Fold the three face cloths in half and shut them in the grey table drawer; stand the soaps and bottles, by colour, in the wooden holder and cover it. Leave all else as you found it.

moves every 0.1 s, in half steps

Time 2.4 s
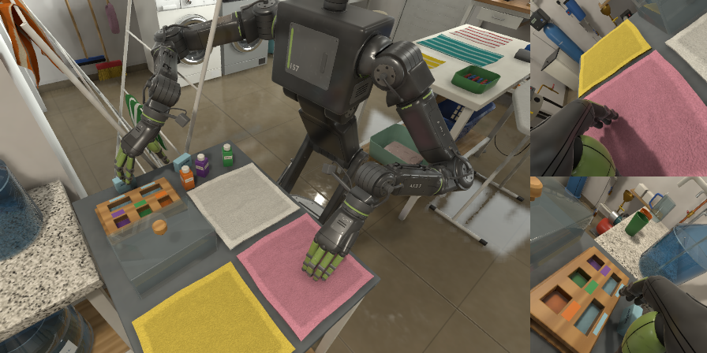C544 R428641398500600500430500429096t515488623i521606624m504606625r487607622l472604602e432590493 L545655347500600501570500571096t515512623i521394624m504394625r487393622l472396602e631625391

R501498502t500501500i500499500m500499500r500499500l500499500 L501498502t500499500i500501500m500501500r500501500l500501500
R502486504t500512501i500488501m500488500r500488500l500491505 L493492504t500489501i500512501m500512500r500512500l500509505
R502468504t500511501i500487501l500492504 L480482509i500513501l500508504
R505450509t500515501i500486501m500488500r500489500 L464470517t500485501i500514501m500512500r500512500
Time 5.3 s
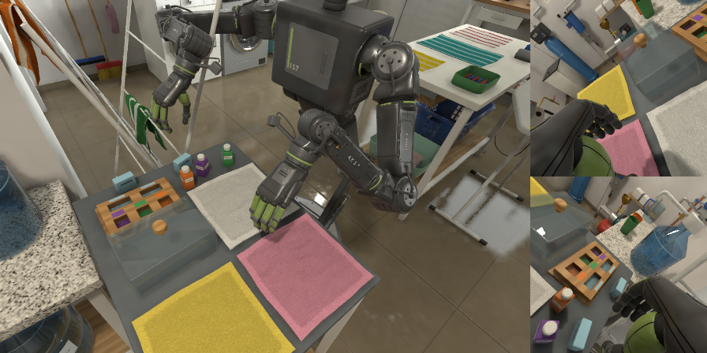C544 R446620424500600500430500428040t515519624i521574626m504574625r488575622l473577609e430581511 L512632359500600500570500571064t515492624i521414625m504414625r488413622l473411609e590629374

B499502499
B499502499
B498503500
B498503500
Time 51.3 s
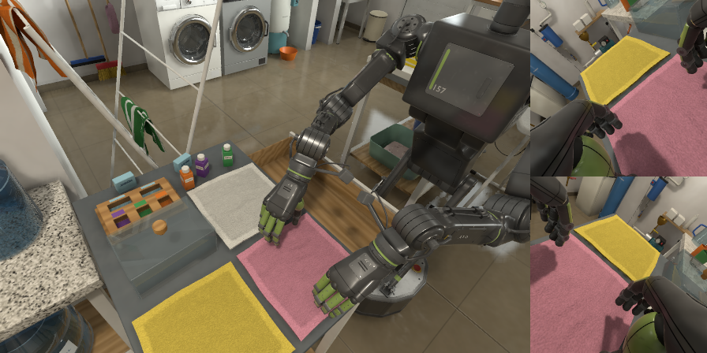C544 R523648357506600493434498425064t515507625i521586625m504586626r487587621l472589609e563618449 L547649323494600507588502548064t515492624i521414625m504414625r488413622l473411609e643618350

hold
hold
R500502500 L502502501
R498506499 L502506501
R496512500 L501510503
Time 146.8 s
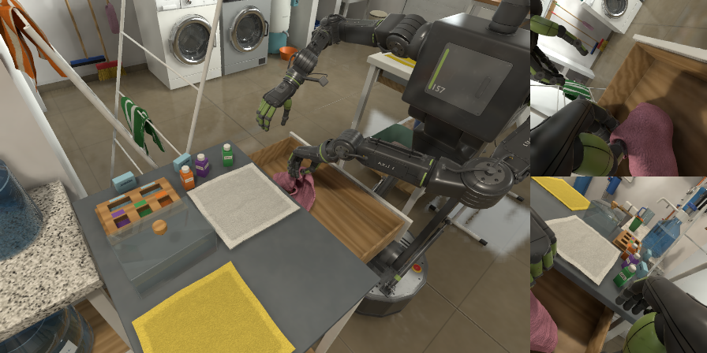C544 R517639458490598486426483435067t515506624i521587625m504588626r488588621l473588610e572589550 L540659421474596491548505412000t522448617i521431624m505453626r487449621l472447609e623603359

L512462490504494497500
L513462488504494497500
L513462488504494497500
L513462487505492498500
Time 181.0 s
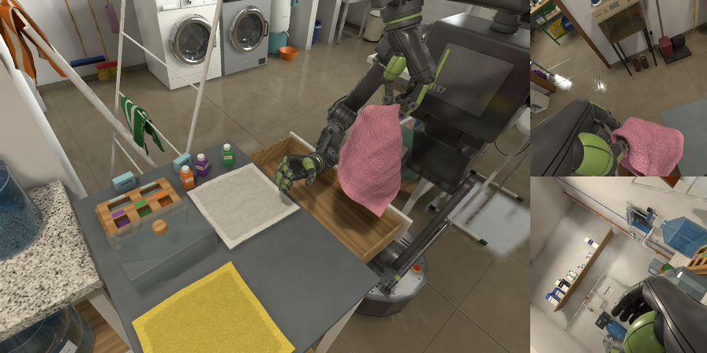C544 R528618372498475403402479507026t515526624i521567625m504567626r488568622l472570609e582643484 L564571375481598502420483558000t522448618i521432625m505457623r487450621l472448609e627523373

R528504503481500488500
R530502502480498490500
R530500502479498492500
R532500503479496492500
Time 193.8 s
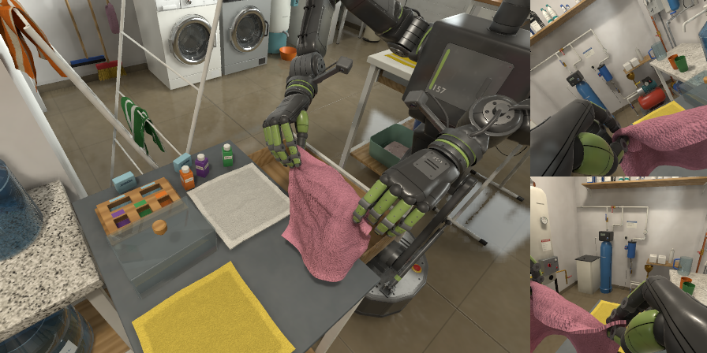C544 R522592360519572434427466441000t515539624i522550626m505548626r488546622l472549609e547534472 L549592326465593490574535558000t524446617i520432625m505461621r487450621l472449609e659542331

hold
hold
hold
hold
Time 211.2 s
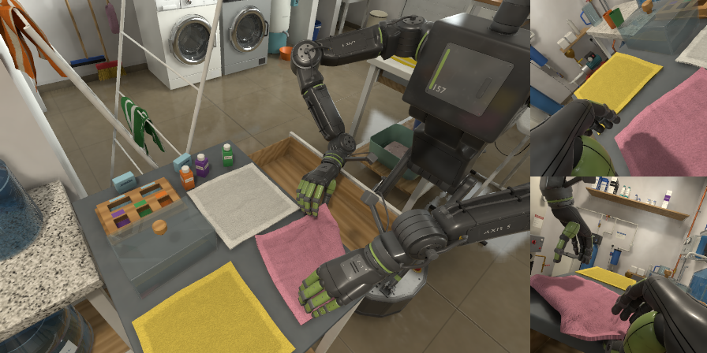C544 R546652376486574434436443449030t515524624i521569625m504569625r488570622l473572609e539590477 L541644320495600508595502532086t515504624i521403625m504403625r488402621l473405607e639573334

R511496528e501514530
R513496533
R514496534
R513494533
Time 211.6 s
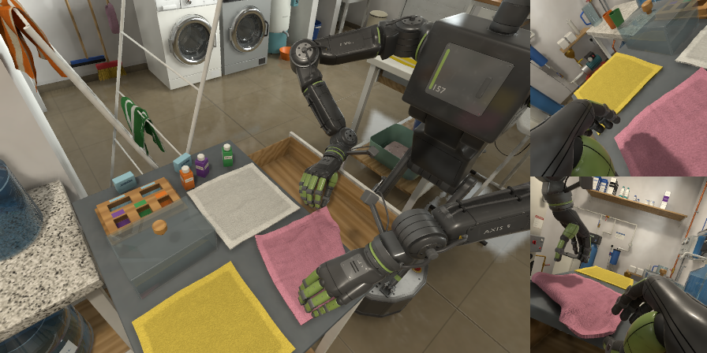C544 R548651383486574434436442449030t515524624i521569625m504569625r488570622l473572609e539591484 L541644320495600508595502532086t515504624i521403625m504403625r488402621l473405607e639573334

R513492533504502502500
R512488530507504504500
R509482531508506502500
R508478529508504502500 L504498502
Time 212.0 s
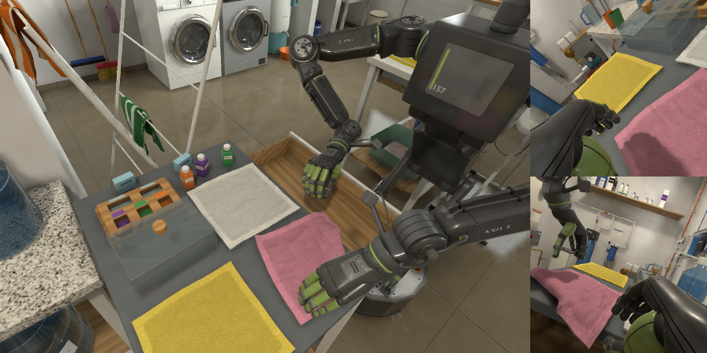C544 R550649389483576438435444449030t515524624i521569625m504569625r488570622l473572609e538590488 L541644320495600508595502532086t515504624i521403625m504403625r488402621l473405607e639573334

R506480523506504501500
R504486518504504500500
R503492508
R501496503502500501500
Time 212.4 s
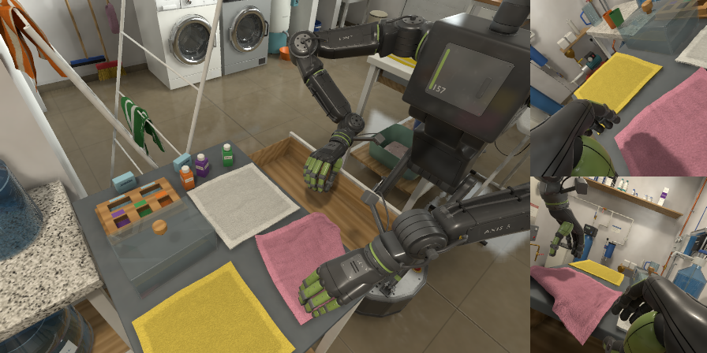C544 R550646393481579441434445448030t515524624i521569625m504569625r488570622l473572609e538587491 L541644320495600508595502532086t515504624i521403625m504403625r488402621l473405607e639573334

R502498501
hold
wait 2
L502504501500498500500
L502512501500494500500
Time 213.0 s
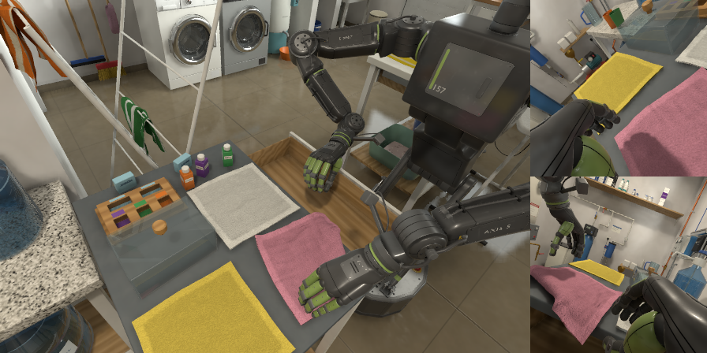C544 R551646393481579441434445448030t515524624i521569625m504569625r488570622l473572609e538587491 L541644320495600508595502532086t515504624i521403625m504403625r488402621l473405607e639574334

L501522503500490500500
L501526503500488500500
L501528503498488499500
L501528503498488499500e484504514
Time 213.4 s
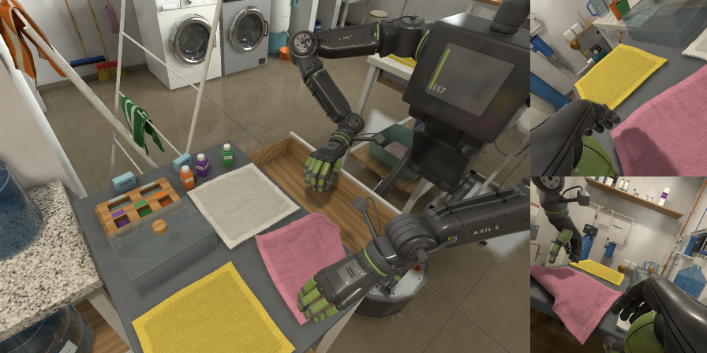C544 R551646393481579441434445448030t515524624i521569625m504569625r488570622l473572609e538587491 L540650320495600507591502540086t515504624i521403625m504403625r488402621l473405607e637575336

L503524504500490500500
L501514503500492500500
L502508501
hold
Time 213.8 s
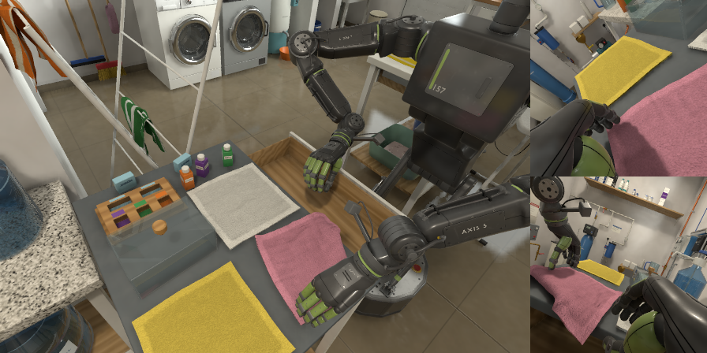C544 R551646393481579441434445448030t515524624i521569625m504569625r488570622l473572609e538587491 L540654320495600507589501546086t515504624i521403625m504403625r488402621l473405607e635576338

hold
L504496502
hold
L504500502
L504502502
L504504502
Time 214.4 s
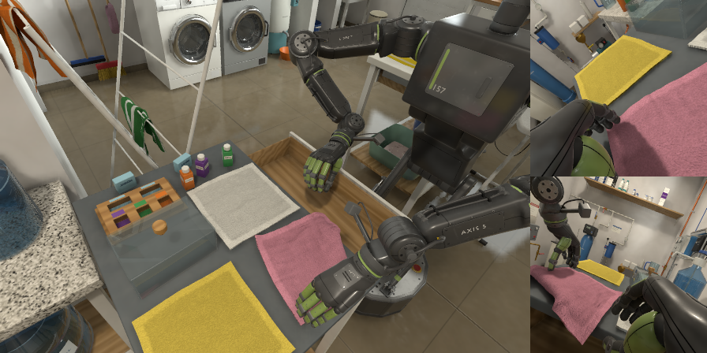C544 R551646393481579441434445448030t515524624i521569625m504569625r488570622l473572609e538587491 L540655320495600507589501546086t515504624i521403625m504403625r488402621l473405607e635576338

L502504501
L501504503
L503504504
L504502502
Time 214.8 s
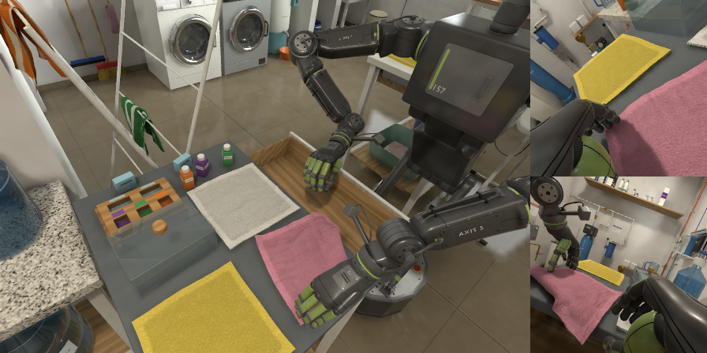C544 R550646393481579441434445448030t515524624i521569625m504569625r488570622l473572609e538587491 L540656320495600507589501546086t515504624i521403625m504403625r488402621l473405607e634577338

L504504502
L502504501
L504504502
L504504502
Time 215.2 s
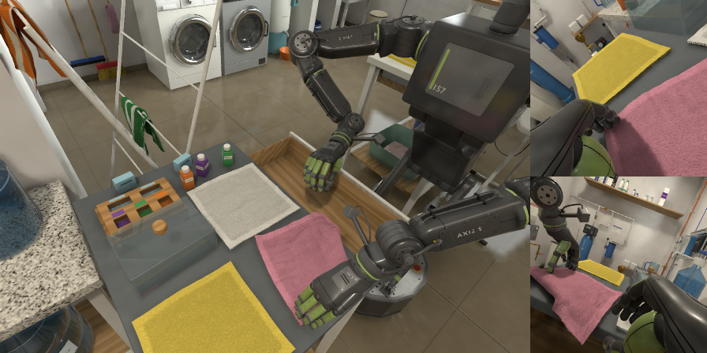C544 R551646393481579441435445448030t515524624i521569625m504569625r488570622l473572609e538587491 L540657320495600507589501546086t515504624i521403625m504403625r488402621l473405607e634578338

L504506502
Lm500499500
hold
hold
L502504501500498500500t500487500i500512500m500512500r500512500l499513502
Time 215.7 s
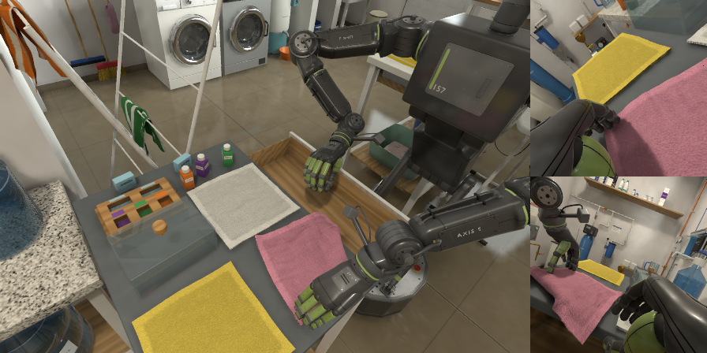C544 R551646393481579441434445448030t515524624i521569625m504569625r488570622l473572609e538587490 L540657320495600507589502546086t515504624i521403625m504403625r488402621l473405607e634579338

L499504497500496500500
L496506494500496500500t500487500i500511500m500512500r500512500l500511501
L497506492500496500500t500495500i500511500m500512500r500512500l500511500
L497504492500496500500t500500501i500512500m499512500r500512500l500512500
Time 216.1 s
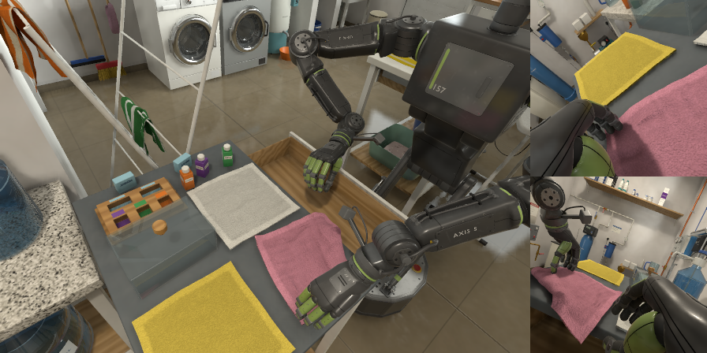C544 R551646394481579441434445448030t515524624i521569625m504569625r488570622l473572609e538587490 L538657319494600507588502548066t515498624i521419626m505415625r488419622l473422609e633580340

L498506490500494500500i500512500m499512500r500512500l500513500
L498506490i500512500m499512500r500512500l500505500
L499506488501494498500t500499500i500506500m500512500r500505500l500503500
L499506488t500499500i500506500m500512500r500505500
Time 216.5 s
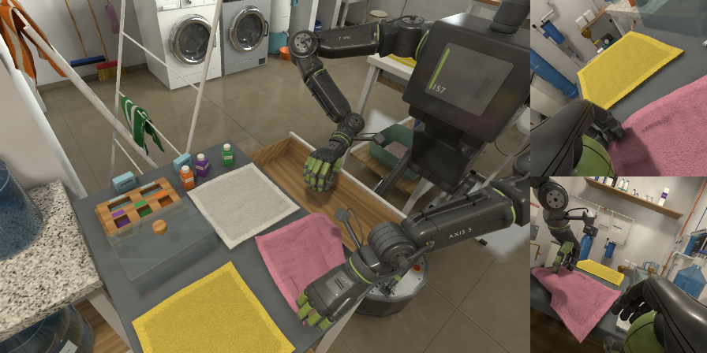C544 R550646394481579441434445448030t515524624i521569625m504569625r488570622l473572609e538587491 L536657317494600507586501551059t515502624i521431626m505426626r488431622l473431609e631582342

L501506489498494499500t500491501i500504499m500501500l500501500
L502508487498494499500t501474500i499512497m499504498r500504500l500501500
L502506487500494500500t502458496i499518494m499506497l500502500
L500506487500494500500t502456494i499518494m499507498
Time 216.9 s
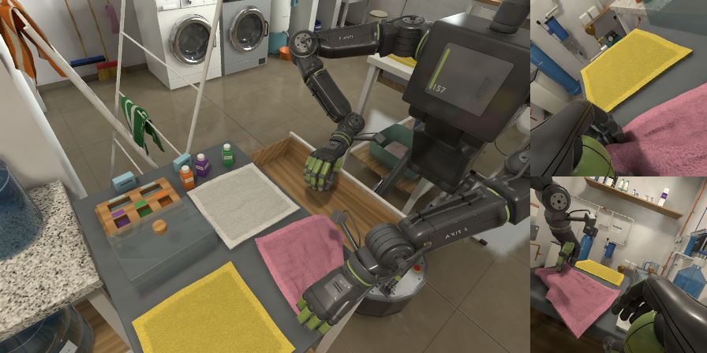C544 R551646394481579441435445448030t515524624i521569625m504569625r488570622l473572609e538587490 L535657315494600507584501554027t516482625i520446622m504433623r488435622l472433609e629583344

L497506487t502460490i499517495m500511498r500507500l500507500
L495504488500496500500t502474490i499515496m500514498r500513500l500513500
L496502489500494500500t501482493i499514497m500512499r500514500l500513500
L498504490t500486495i499512498m500508500r500511500l500511500
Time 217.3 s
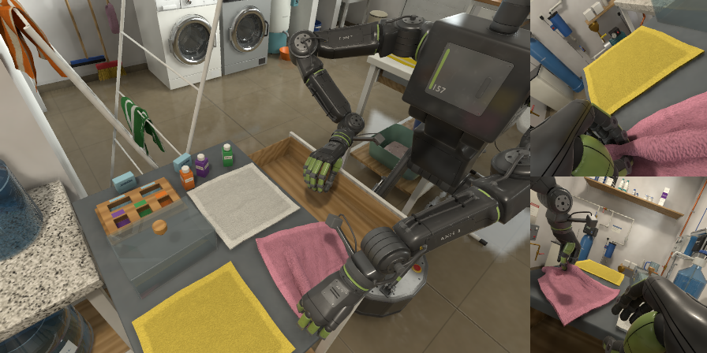C544 R550646393481579441434445448030t515524624i521569625m504569625r488570622l473572609e538587490 L534658313494600507582501557004t518470623i524455622m504447622r487447622l472445609e626586348

L497504492497496501500t499490497i497508499m500504501r500508500l501507500
L496504489497494501500t498492498i496505499m500503502
L499506488t499493499i499504499
L504506493500498500500t499494499i499502499
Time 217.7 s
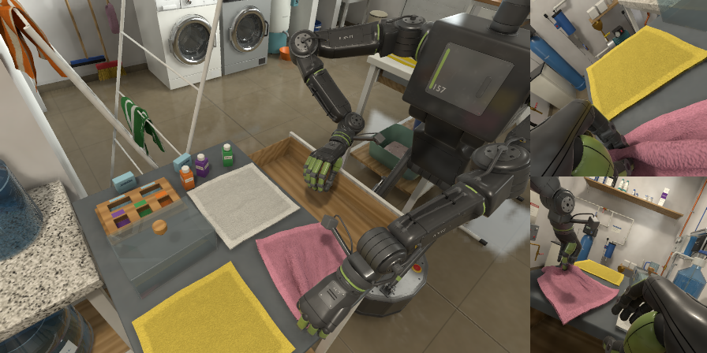C544 R551646394481579441434445448030t515524624i521569625m504569625r488570622l473572609e538587490 L532658312494600506581501559005t516474624i520456623m504452623r487453622l473451609e621590355

Lt499494500i500501500m500500502
Lt499496500i501500500
Lt499496500
Li500499500m500500501
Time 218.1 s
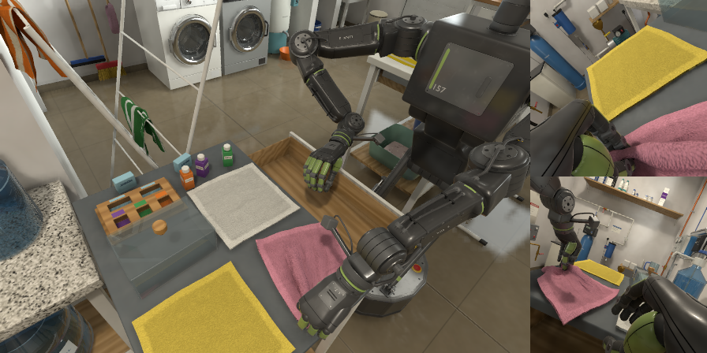C544 R550646394481579441434445448030t515524624i521569625m504569625r488570622l473572609e538587490 L532657312494600507580501560005t517475625i521456623m504453624r487453622l473451609e620590356

Le485516530
Lt499488497i499503499m500501500
L508506497t500475492i499509496m500504498
Lt502463485i498515492m501507496
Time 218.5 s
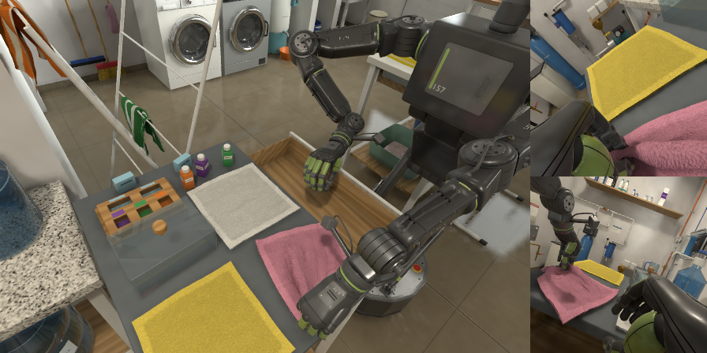C544 R550646394481579441434445448030t515524624i521569625m504569625r488570622l473572609e538587490 L532657312494600507580501560003t517473624i519456623m504454624r487453622l473451609e618591360

L506504496t503462484i498517491m501508496
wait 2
Lt503463484m498507497
hold
Lm498507496
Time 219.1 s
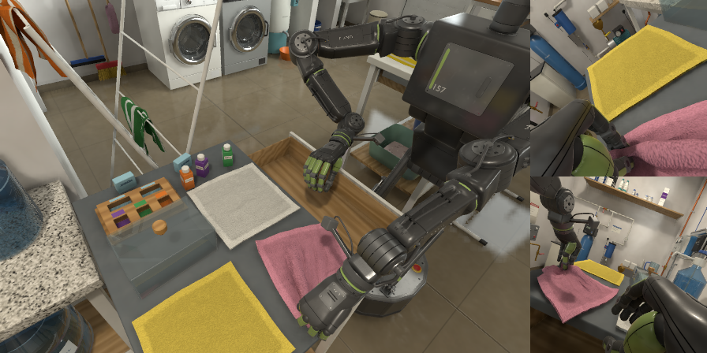C544 R551646394481579441435445448030t515524624i521569625m504569625r488570622l473572609e538587490 L532658311494600507580501560000t517472624i521456623m507456624r487453622l473451609e618591360

L507502499t503462483
hold
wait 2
L504498500
hold
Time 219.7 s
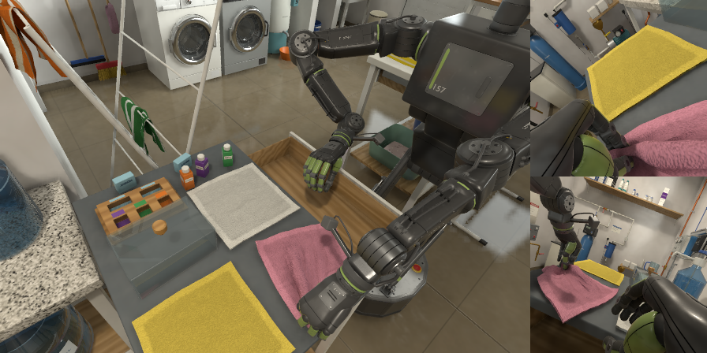C544 R550646393481579441434445448030t515524624i521569625m504569625r488570622l473572609e538587490 L532657311494600506580501560000t517471624i521456624m506456624r487453622l473451609e617592361

hold
hold
Le497494501
L506500501
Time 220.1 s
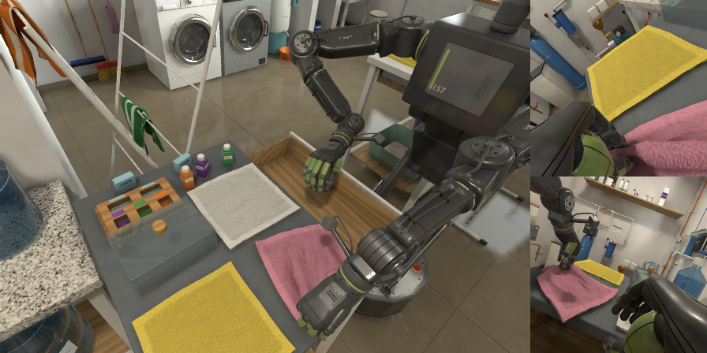C544 R550646393481579441434445448030t515524624i521569625m504569625r488570622l473572609e538587490 L532657311493600506580501560000t517471624i521455624m506457623r487453622l473451609e617591362

hold
Le503494495
hold
L506500501
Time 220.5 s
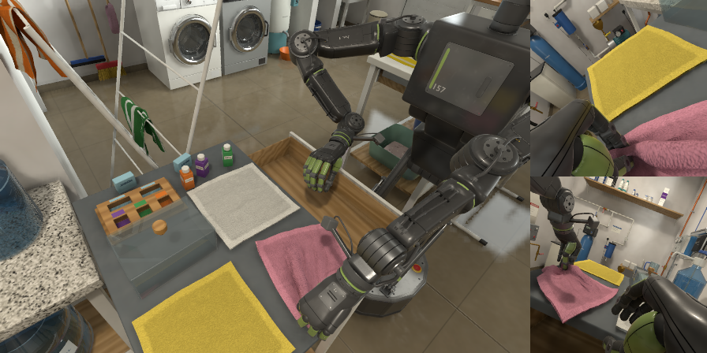C544 R550646393481579441434445448030t515524624i521569625m504569625r488570622l473572609e538587490 L532657311493600506580502560000t517471624i521455624m506456624r487453622l473451609e617590361

hold
Le501496494
L505502503
hold
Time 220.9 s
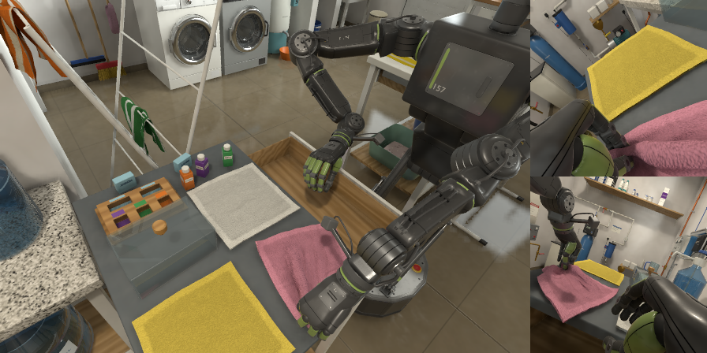C544 R550646393481579441434445448030t515524624i521569625m504569625r488570622l473572609e538587490 L532657311493600506580502560000t517471624i521455624m506456624r487453622l473451609e617589361

Le501498494
hold
hold
L504498500e524534479
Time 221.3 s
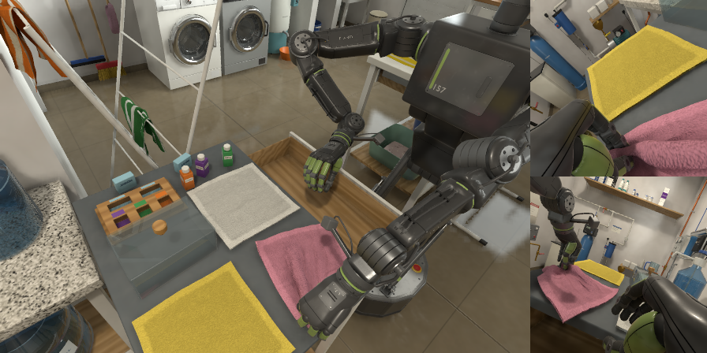C544 R551646393481579441434445448030t515524624i521569625m504569625r488570622l473572609e538587490 L532657311493600506580502559000t517471624i521455624m506456624r487453622l473451609e617588360

L507492504e541566462
L510482503e538556472
L509474504499502502500e525530481
L504470509
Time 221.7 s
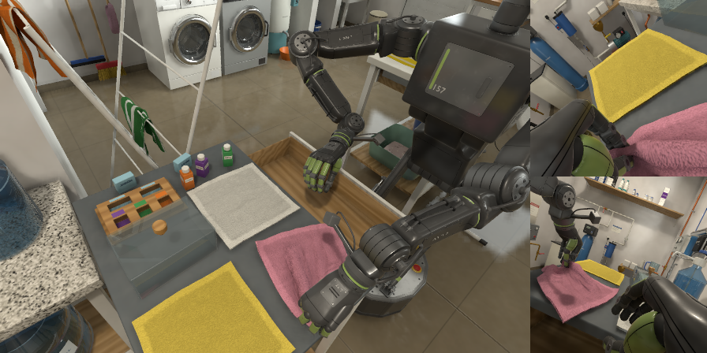C544 R550646393481579441434446448030t515524624i521569625m504569625r488570622l473572609e538587490 L532654311493600506581502559000t517470624i521455624m506456624r487453622l473451609e625599354

L504470509
L503468508
L504470506499502502500
L504470506
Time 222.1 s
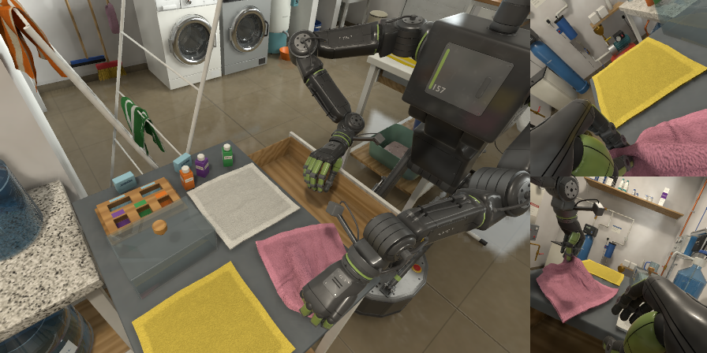C544 R550646393481579441434445448030t515524624i521569625m504569625r488570622l473572609e538587491 L532648313492600505581503558000t517470624i521455624m506456624r487453622l473451609e627600352

L504470506500502500500
L502470505500502500500
L502470505
L504476504499502502500
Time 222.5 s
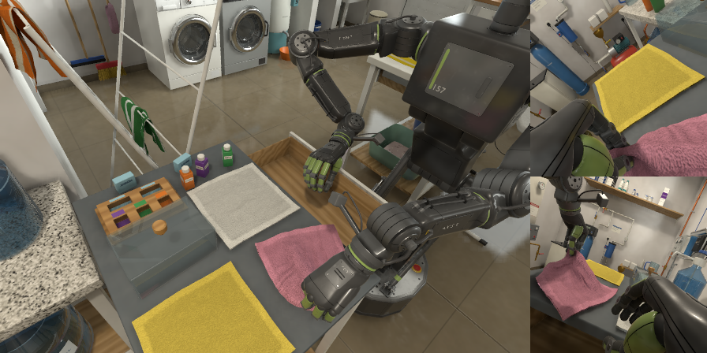C544 R550646393481579441434445448030t515524624i521569625m504569625r488570622l473572609e538587491 L532642314492600505582503557000t517470624i521455624m506456624r487453622l473451609e628600351

L504482504
L504490502
L502494501
hold
hold
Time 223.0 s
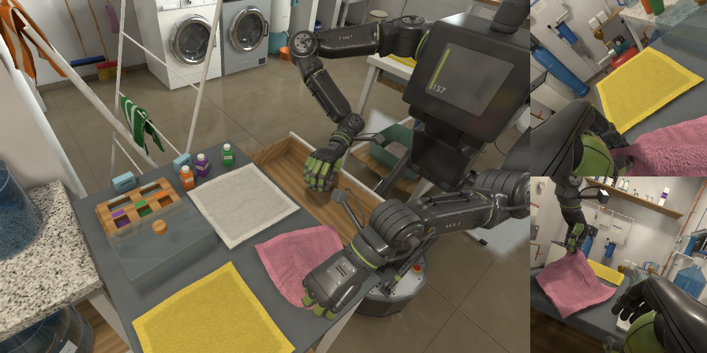C544 R550646393481579441434445448030t515524624i521569625m504569625r488570622l473572609e538587490 L532640314492600505582504557000t517470624i521455624m506456624r487453622l473451609e628600351

L501494503
L496488503
L492480503499502502500
L489478504
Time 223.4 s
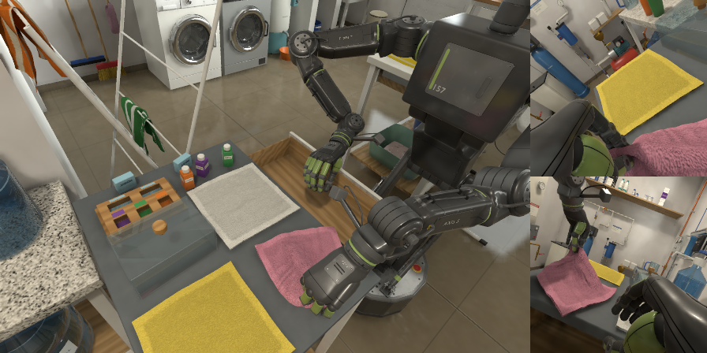C544 R550646393481579441434445448030t515524624i521569625m504569625r488570622l473572609e538587490 L531638314491600505583504556000t517470624i521455624m506456624r487453622l473451609e627598351

L487476503499502502500
L487476503499502502500
L489476504499502502500
L489476504499502502500
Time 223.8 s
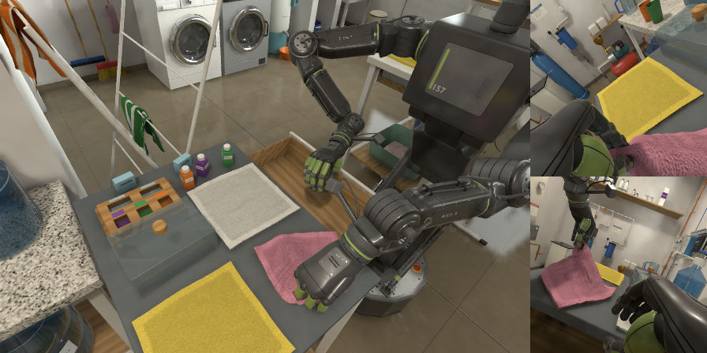C544 R550646393481579441434445448030t515524624i521569625m504569625r488570622l473572609e538587490 L527634315490599504583506555000t517470624i521455624m506456624r487453622l473451609e624593353

L492482503499502502500
L495486502499502502500
L500492500
hold
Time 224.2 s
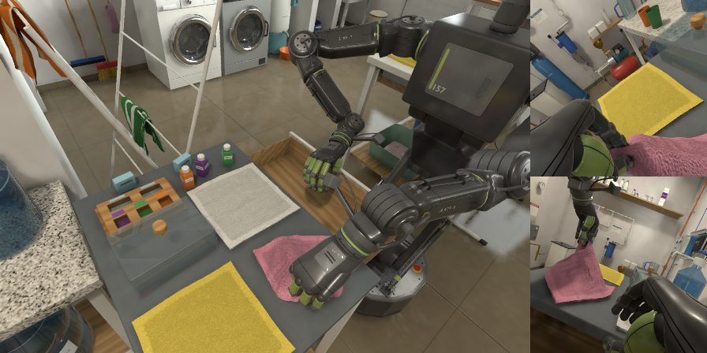C544 R550646393481579441434445448030t515524624i521569625m504569625r488570622l473572609e538587490 L525631315490599504584507554000t517470624i521455624m506456624r487453622l473451609e622589354

hold
hold
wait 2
L508498502
hold
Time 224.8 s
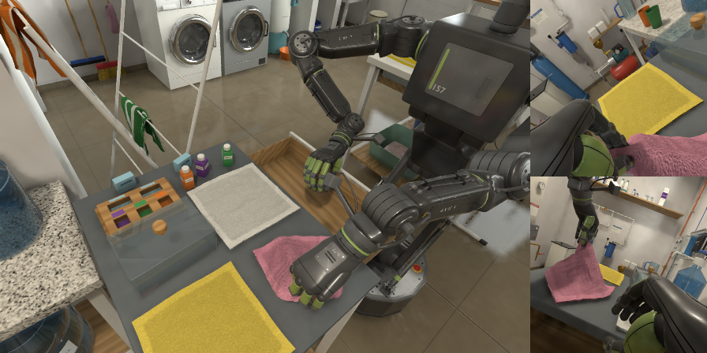C544 R550646393481579441434445448030t515524624i521569625m504569625r488570622l473572609e538587491 L525631315490599504584507554000t517470624i521455624m506456624r487453622l473451609e622590354

hold
L504496500
hold
hold
hold
